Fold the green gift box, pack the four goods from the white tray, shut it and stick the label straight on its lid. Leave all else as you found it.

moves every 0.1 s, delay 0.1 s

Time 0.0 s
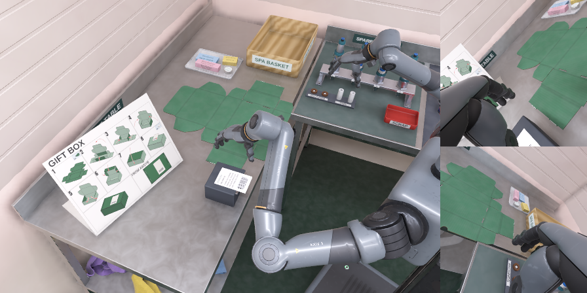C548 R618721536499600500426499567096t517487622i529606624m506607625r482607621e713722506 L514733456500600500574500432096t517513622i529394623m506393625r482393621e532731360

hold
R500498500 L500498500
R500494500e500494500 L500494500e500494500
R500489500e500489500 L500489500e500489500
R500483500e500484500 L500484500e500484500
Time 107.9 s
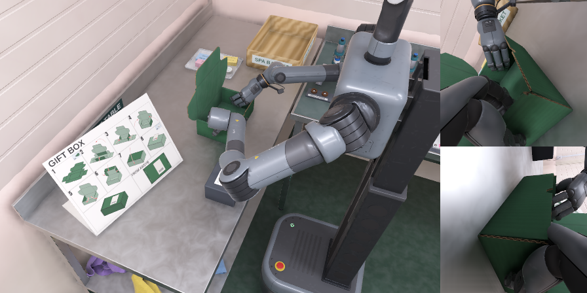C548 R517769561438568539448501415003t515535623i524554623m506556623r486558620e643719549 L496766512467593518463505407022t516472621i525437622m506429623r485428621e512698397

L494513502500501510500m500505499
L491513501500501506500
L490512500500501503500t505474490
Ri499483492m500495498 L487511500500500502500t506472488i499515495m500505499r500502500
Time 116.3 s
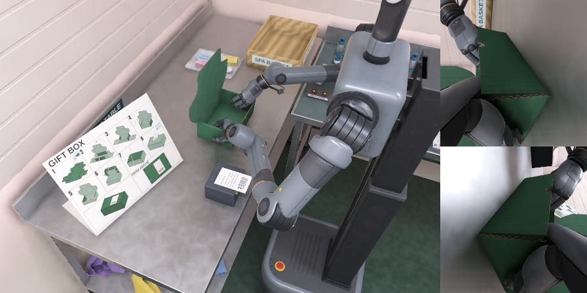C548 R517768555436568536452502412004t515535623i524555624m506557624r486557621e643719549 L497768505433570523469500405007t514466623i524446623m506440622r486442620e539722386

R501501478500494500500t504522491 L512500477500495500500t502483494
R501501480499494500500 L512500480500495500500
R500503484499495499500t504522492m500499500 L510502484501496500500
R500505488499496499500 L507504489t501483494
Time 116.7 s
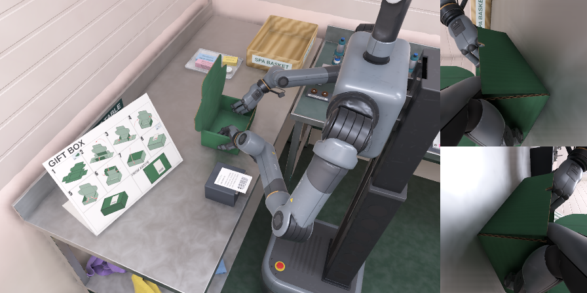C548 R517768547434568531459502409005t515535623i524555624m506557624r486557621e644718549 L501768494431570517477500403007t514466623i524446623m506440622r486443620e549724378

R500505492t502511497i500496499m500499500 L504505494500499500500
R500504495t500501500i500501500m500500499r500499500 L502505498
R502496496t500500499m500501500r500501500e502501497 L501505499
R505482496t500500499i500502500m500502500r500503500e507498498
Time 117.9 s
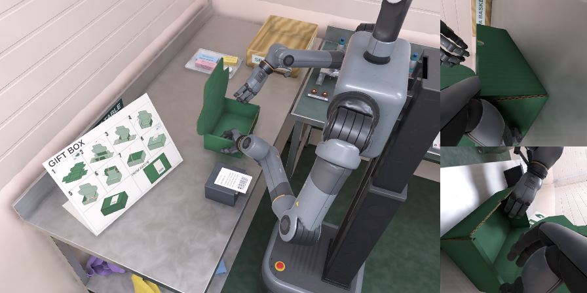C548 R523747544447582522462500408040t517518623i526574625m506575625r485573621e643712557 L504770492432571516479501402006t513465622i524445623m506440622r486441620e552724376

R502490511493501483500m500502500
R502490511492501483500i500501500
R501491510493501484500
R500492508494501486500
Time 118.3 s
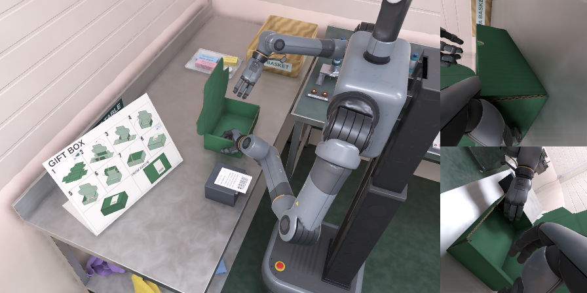C548 R525743548470595513461500408050t516513624i527579624m506580625r484580621e633707565 L504770492432571516479501402006t513465623i524445623m506440622r486441620e552724376

R500495506496501491500
R500498503498501496500
hold
hold
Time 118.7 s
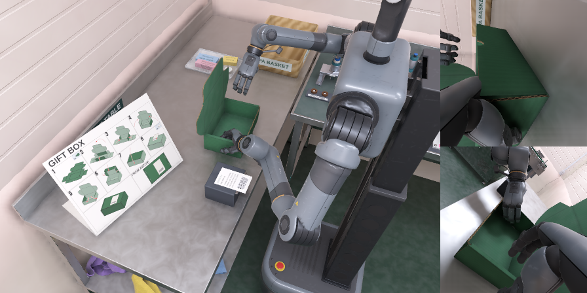C548 R525741551484598507459500409050t517514624i527580625m506580625r484580621e627705568 L504770492432571516479501402006t513465623i524445623m506440622r486441620e552724376

hold
R500500500
L499506498t502489497i500504499m500499501
L499510499t502492497i500503499m500498501
L500515500t501493498
L500519500t505492498i500501500r500501500
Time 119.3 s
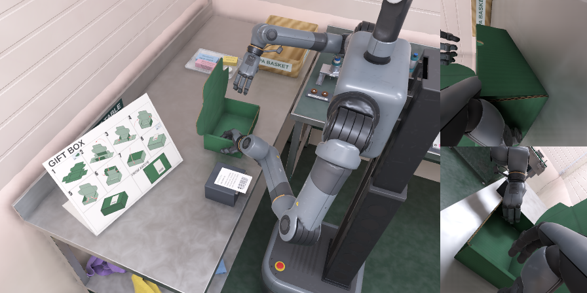C548 R526741550484598507459500409050t517514624i527580625m506580625r484580621e627705568 L504770492432571516479502402007t512466623i524445623m506439623r486441620e552724376

L500520500t506492498m500499500
R498502502 Lt506492498i500499500
Lt505493498
L498518499
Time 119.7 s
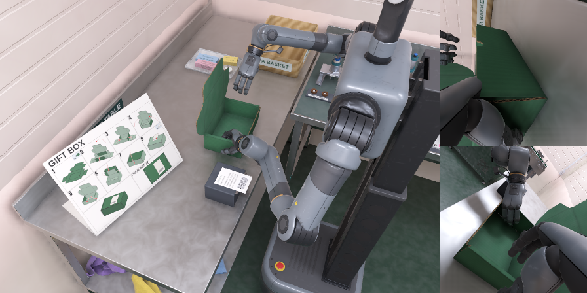C548 R526741550484598507459500409050t517514624i527580625m506580625r484580621e627705568 L504771492434573517478502403009t513467623i524445623m506438623r486441621e550724377

L498514499
L498506499i500500501m500499501
L498502500
L498502500
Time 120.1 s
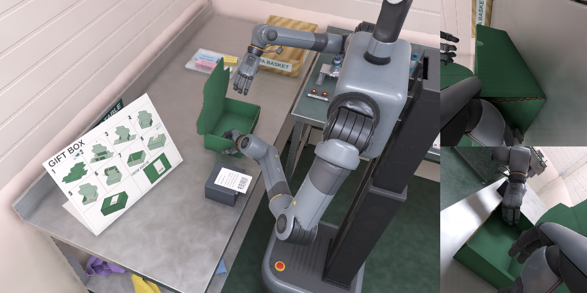C548 R526741550484598507459500409050t517514624i527580625m506580625r484580621e627705568 L504771492434574516477501403010t515467623i524444623m506437624r486441621e550723376

Lt502494499
L498503498
R499500499
R498501500 L498502499t501495499
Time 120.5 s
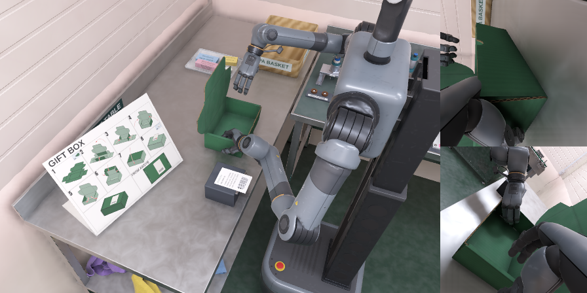C548 R526741550484598507459500409050t517514624i527580625m506580625r484580621e627705568 L504770493432572516478501402009t516466623i524443624m506437624r486440621e551724377

L499499500
L500498501t500497500r500501500
L500498501t500500499i500501500r500501500
Lt500501500i500499500m500499500r500499500
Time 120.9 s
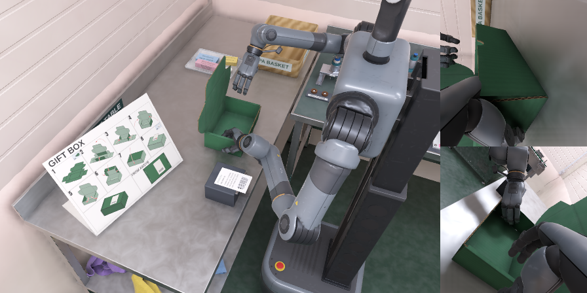C548 R525741551484598507459500409050t517514624i527580625m506580625r484580621e627705568 L504770493431571516478501402010t516466623i524443624m506437624r486440621e552725377

Lt500502500i500498500m500498500r500498500
Lt500502500i500497500m500497500r500497500
Lt500503500i500497500m500496500r500497500
Lt500504500i500497500r500496500
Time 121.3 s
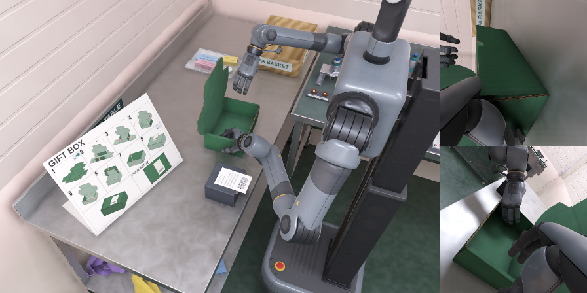C548 R525741550484598507459500409050t517514624i527580625m506580625r484580621e627705568 L504770493431570516479501402015t516469623i525440624m506434624r486438621e553725377

R501500500 Lt500504500m500499500
Li500498499m500501500
L500501500
L498499501i500500499
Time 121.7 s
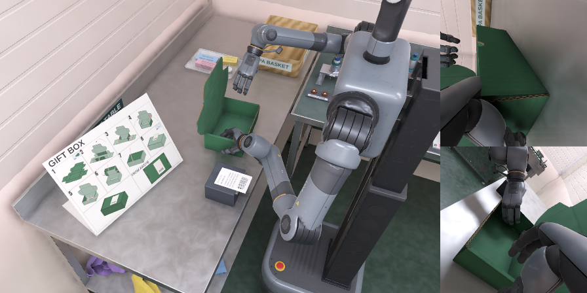C548 R525741550484598507459500409050t517514624i527580625m506580625r484580621e627705568 L504769493431570516479501402022t516473623i525436624m506433624r486434621e553725377

L495495503500502501500
L490493505500504502500i500502500
L486495505500507502500t501499500
L484498505500509502500i500503500
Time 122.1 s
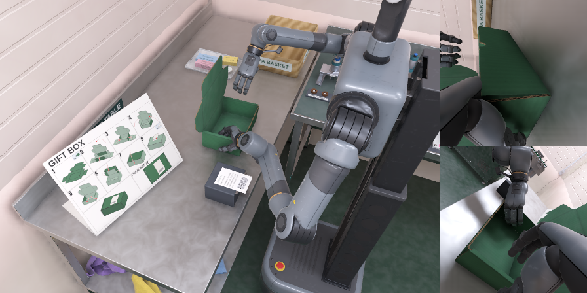C548 R525741550484598507459500409050t517514624i527580625m506580625r484580621e627705568 L501768494430569519475501403022t516473623i525436624m506434624r486434621e550724377

L484499504500508502500
L489500503500506502500i500503500
L495500501t500499500
hold
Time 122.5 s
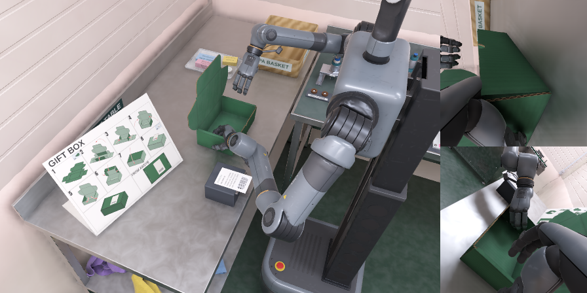C548 R525741550484598507459500409050t517514624i527580625m506580625r484580621e627705568 L496767496431567526464500407020t517472623i525437624m506434624r486434621e541719377

R501500500 Li500502499
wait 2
Lt499499499
L500499499
L500499498
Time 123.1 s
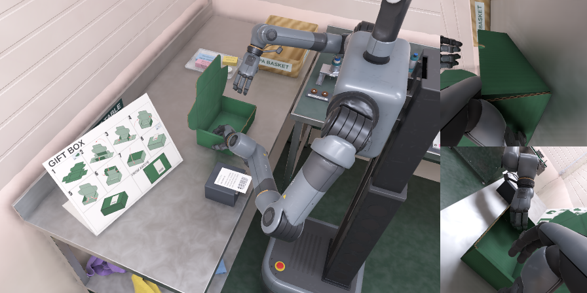C548 R526741550484598507459500409050t517514624i527580625m506580625r484580621e627705568 L496767496431567526464500407020t517472623i525438624m506434624r486434621e540718377

hold
R500500500 Lt500499500i500502500
hold
R500500500500500501500t500503500i500497500m500497500r500497500
R498502499502501504500t500505500i500495500m500495500r500495500 Lt500499501
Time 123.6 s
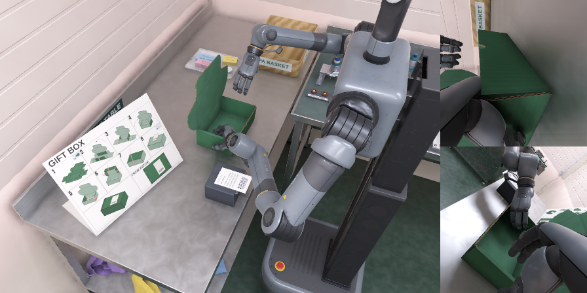C548 R526741550484598507459500409050t517514624i527580625m506580625r484580621e627705568 L496767496431567526464500407019t516472622i525438624m506434624r486434621e540718376

R496505497505502509500m500495500
R495508496507503513500i500499500m500499500r500497500
R494509495508503515500t501511498i500495499m500497499
R493509495509503516500t500503499i500498500m500499500r500499500
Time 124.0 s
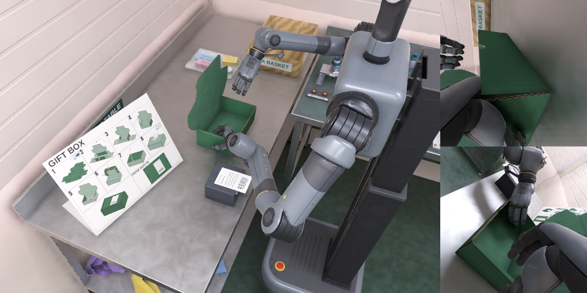C548 R524743550473595514457501410041t517518624i526575625m506575625r485575621e632707565 L496767496431567526464500407019t516472623i525438624m506434624r486434621e540718376

R493509495509503517500t501510498i500494499m500496499
R493509495509504517500t500496501i500501501m500500501 Li500501499
R493509494509504516500e517516476 Lt500499499
R493510495509503516500e515517473
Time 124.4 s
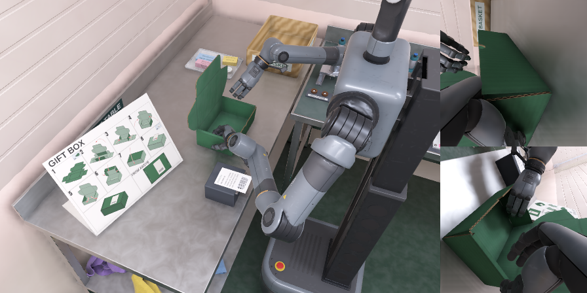C548 R520747548452583527452501412030t517526623i526571624m506573624r485574621e640712558 L496767496431567526464500407019t516472623i525438624m506434624r486434621e540718376

R493513496508503515500t500501500i500497500m500497500r500498500
R493520498505502510500t500504499i500497499m500498499r500496500 Li500501500
R492526501503501505500t501512498i499493499m500496499 Lt501499500
R491532504t500503500i500498500m500499500
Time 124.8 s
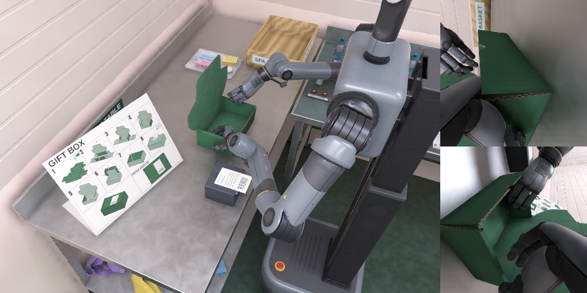C548 R516752547438569538448500415033t517522623i526571625m506572625r485573621e645718548 L496767496431567526464500407019t516472623i525438624m506434624r486434621e540718377

R492535505500500501500t500508498i500495499m500497499
R495531504t499495501i500502500m500499500
R498525502
R499514500i500503501e497504496
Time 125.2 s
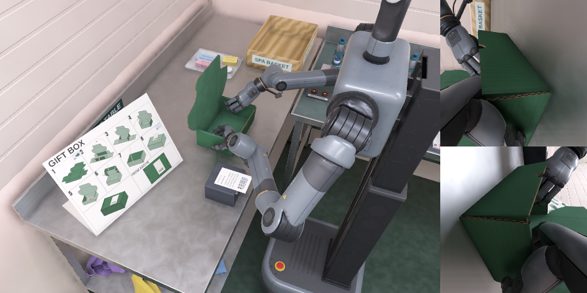C548 R512766549437567539448500415022t517529622i525567624m506569624r485571621e641720547 L496767496431567526464500407019t516472623i525437624m506434624r486434621e540718376

hold
Lt500499500
Rt500503500i500498500m500498500r500498500 Li500502500
Rt500505500i500495500m500496500r500496500
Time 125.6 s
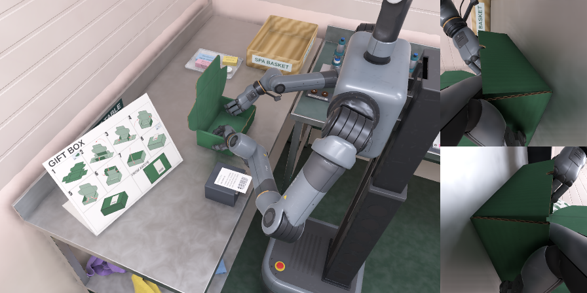C548 R512769549437567538448500415029t517524623i526570625m506570624r485571621e640721546 L496767496431567526464500407019t517471623i525437624m506434624r486434621e540718377

Rt500505500r500496500
R500503501t500504500i500495500m500496500r500496500 Lt499499499
Rt500504500i500495500m500496500r500496500
Rt500504500i500495500m500496500r500496500
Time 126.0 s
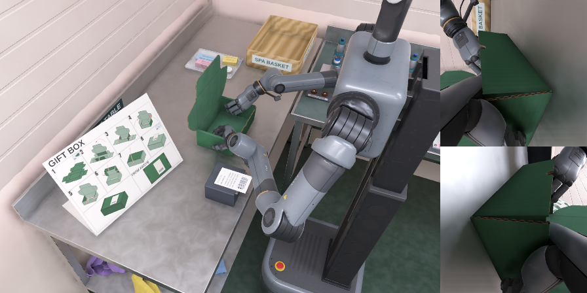C548 R512769549437568538448500415020t517529624i525565625m506566624r486566621e640721546 L496767496431567527464500407019t516472623i525438624m506434624r486434621e540718376

Rt500504500i499495500m500496500r500496500
Rt500504500i500499500m500498500r500496500 Li500502499
Rt500504500m500501500r500495500
Rt500504500r500501500 Lt500500501
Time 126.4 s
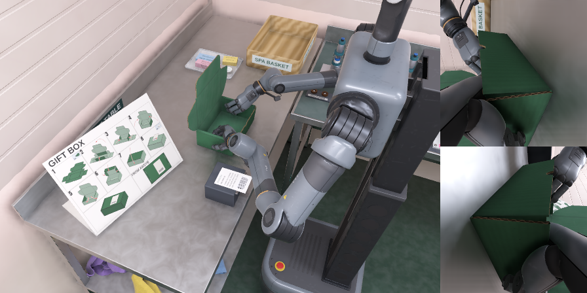C548 R512769549437568538448499415011t517533624i525561625m506562624r486562621e640721546 L496767496431567526464500407019t516471622i525438624m506434624r486434621e540718376

Rt500504500r500501500
Rt500504500
Rt500503499i500497499m500499500r500499500
Rt501511496i499492498m500497499r500498499 Lt501499500
Rt502519492i499488496m500494498r500497499
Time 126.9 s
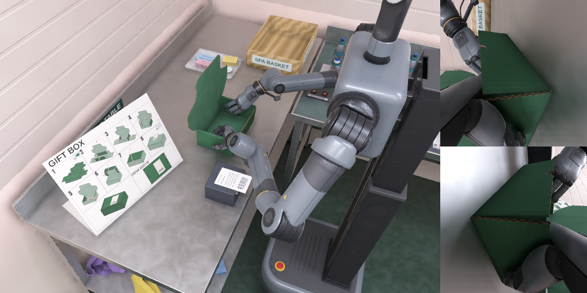C548 R512769549437567539448500415007t517538623i525560625m506563624r486563621e640721546 L496767496431567526464500407019t516472623i525438624m506434624r486434621e540718377

Rt503521491i499487496m500494498r500496499
Rt503521491i499487495m500494498
R501503501501499501500
R502503501
R504503500500498501500 Lt500500499i500501500
R506503500500497501500
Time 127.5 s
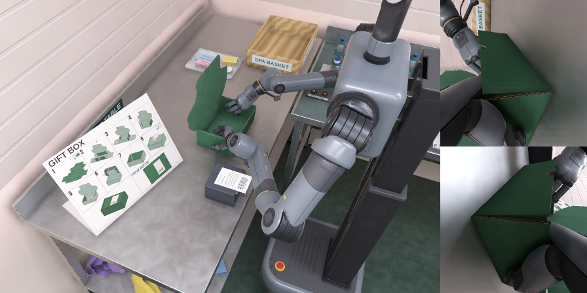C548 R512769549437567538448500415004t516539623i525559625m506561624r486562621e640721546 L496767496431567526464500407019t516471623i525438624m506434624r486434621e540718376

R507503499501496501500 Lt500500499
R507503498500495501500
R507503498500494501500
R506503499500495501500
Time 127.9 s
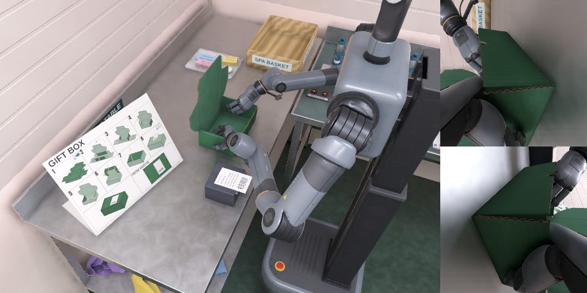C548 R514769548436568536451501413004t516538623i525559624m506560624r486561621e641719549 L496767496431567526464500407019t516471622i525437624m506434624r486434621e540718376

R505503499500496502500 Lt500500501
R504503499499496502500 Li500502499
R504505499
R503508500
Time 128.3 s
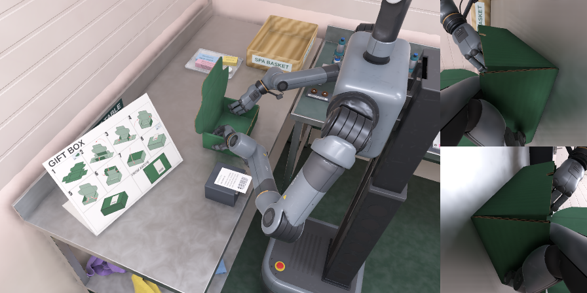C548 R515769548434568534455501411004t516538623i525559624m506560624r486561621e642716552 L496767496431567526464500407019t516471623i525438624m506434624r486434621e540718377

hold
R503508500500498501500
hold
hold
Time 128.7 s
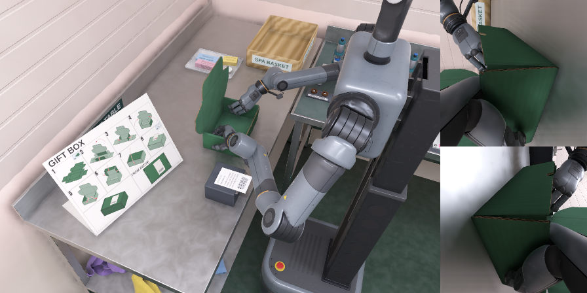C548 R515769548434568533455501411004t516538623i525559624m506560624r486561621e642716553 L496767496431567526465500406019t516471623i525437624m506434624r486434621e540718377

L498500501500498500500i500502500
L497500502500496500500
L496500502500495500500
L496500502500496500500
hold
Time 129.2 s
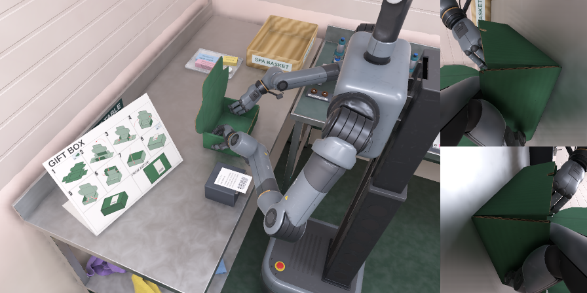C548 R515769548434568533455501411004t516538623i525559624m506560624r486561621e642716553 L495767496429567523469500405019t516471623i525438624m506434624r486434621e542720378

Rt505522491m500496498r500497499 L498500501500499500500
Lt501498500i500499500m500502500r500504500
Lt501496500m500504500r501506500
hold
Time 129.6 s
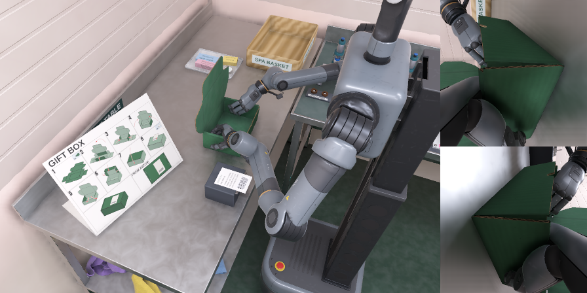C548 R515769548434568533456501410004t516538623i525559624m506560624r486561621e642716553 L494766496429567521471500404019t516471623i525438624m506434624r486435621e543721379

Lt500497500i500499500m500504500r501506500
Lt500497500m500504500r500501499
Lt500497500m500499500
Lt500495498i500503499m500501499r500503499
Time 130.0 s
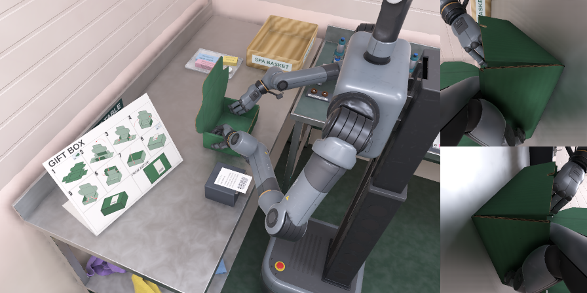C548 R515769548434568533456501410004t516538623i525559624m506560624r486561621e642716553 L494766496429567521471500404014t517467623i525436624m506438625r486440621e543721379

Lt502481493i499511497m500505498r500503499
Lt504470486i499518494m500511496r500505498
Lt505467484i499517494m500511496r501507497
L501501502m500509496
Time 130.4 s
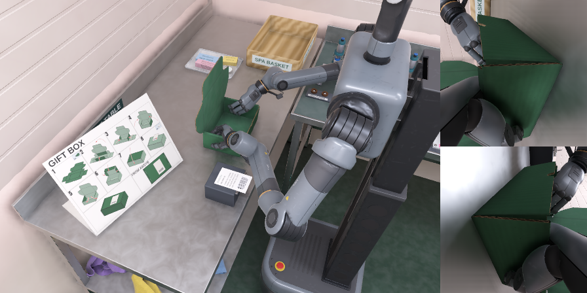C548 R515769548434568533456501410004t516538623i525559624m506560624r486561621e642716553 L494767495429567521472499404004t517463622i524443623m506441623r486440621e543721379

L501506502t505469484
L501513502
L501514503
L501516502t506468484
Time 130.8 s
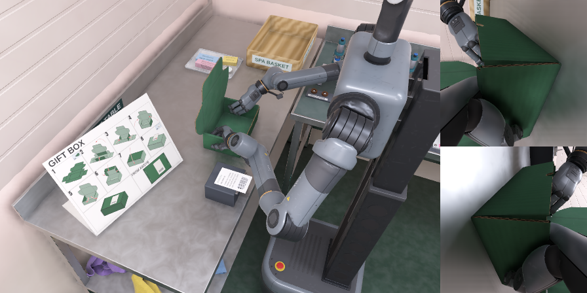C548 R515769548434568534455501410004t516538623i525558624m506560624r486561621e642716553 L494768496429567521472500404003t516462622i524443623m506442623r486441620e544722379

L500517502i499514494r500504499
hold
hold
L500518501t506470486i499512495m500507498
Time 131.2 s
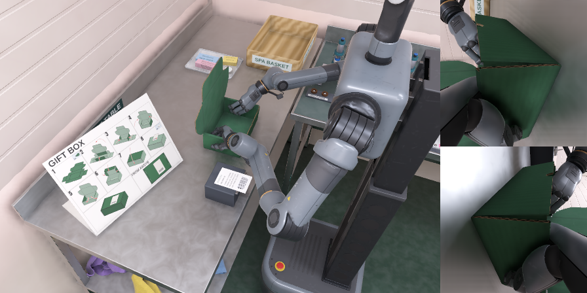C548 R515769548434568534455501411004t516538623i525558624m506560624r486561621e641716553 L494768496429567521472500404003t514463622i524444623m506442623r486441621e543722379

L499519501t505477491i499508497m500505499r500503499
L499519501t505484494i500504498m500502499r500502499
L499518501t505488496i500501499m500501499r500501500
L499510501t505490497i500499500
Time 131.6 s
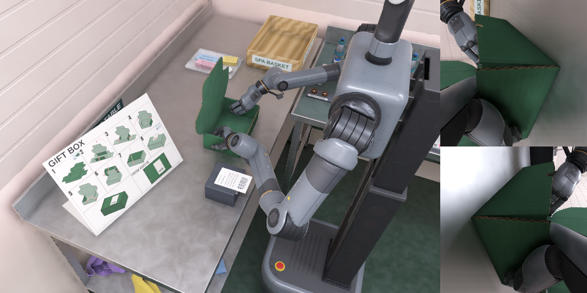C548 R515769548434568534455501411004t516538623i525558624m506560624r486561621e641716553 L495769496430568521472500404005t513464622i524444622m506443623r486442620e543722380

L499503501t505491498m500499500
L499502501t505493499i500498501
R502508500 L499502501t504494499m500499501
hold
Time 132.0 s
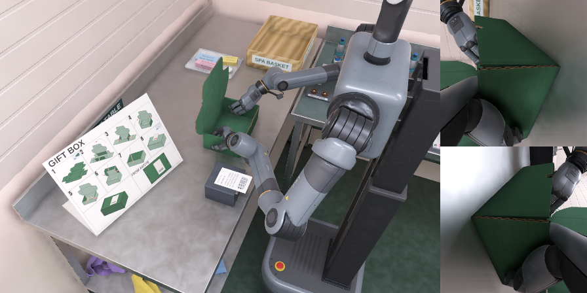C548 R515769548435568534455501411004t516538623i525558624m506560624r486561621e642716553 L495769496430568521472500404007t514465623i525442623m506441623r486441621e543721379

R501508500 Lt503495499i500499501
L499503501
R498504502499497502500 Lt502496499i500499500
R494501504499495502500
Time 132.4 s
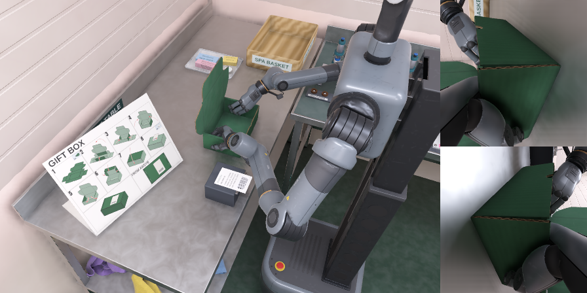C548 R515769548434568533455501411004t516538623i525558624m506560624r486561621e642716552 L494769496429567521471500404008t515466623i525441624m506441624r486441621e543722379

R490501505500494502500
R489501505500493502500
R492501504499494502500
R494501503t504517494i499492497m500497499r500498499 Li500499500
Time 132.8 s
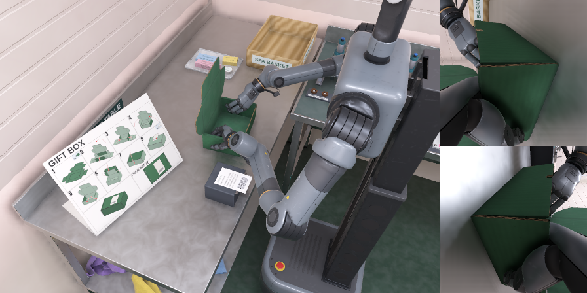C548 R512769549432568529461501408004t517538623i525558624m506560624r486561621e638713558 L494769496429567520472499404010t516467623i525440623m506441624r486442621e543722379

R497501502499497501500t501506498i500497499m500499500r500499500
Rt500499500i500501500m500501500r500501500
Rt500499500i500501500m500501500
Rt500498500i500502500m500502500r500502500 L500504499
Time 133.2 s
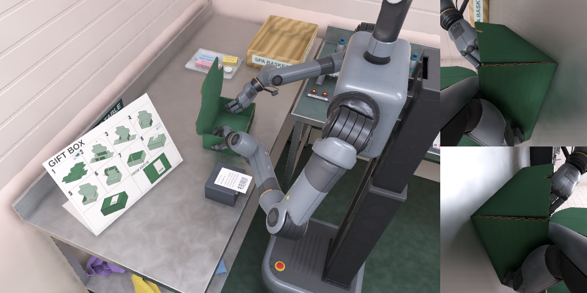C548 R511769549432568528463501407007t517536624i525560625m506561624r486561621e636712560 L494768496429568520473499404010t516467623i525440623m506441624r486442621e544722380

Rt500498500i500502500m500503500r500503500
Rt500493500i501505500m500506500r499506500
Rt500491500i501506500m500506500
Rt500493500m500503500r500503500
